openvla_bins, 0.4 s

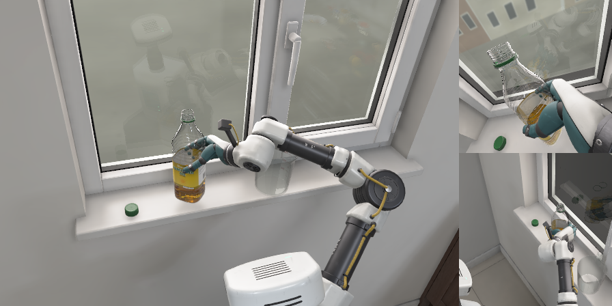R -112 17 1069, -85 44 29, -2 -58 81, 77, tips 14 5 125, 20 98 126, 4 96 126, -13 94 122, -28 94 107. Camera 771, 5 -81 -58

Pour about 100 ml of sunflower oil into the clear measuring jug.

129 116 120 128 128 128 165 128 129 128 128 128 128 128 128 128 128 125 128 128 128 128
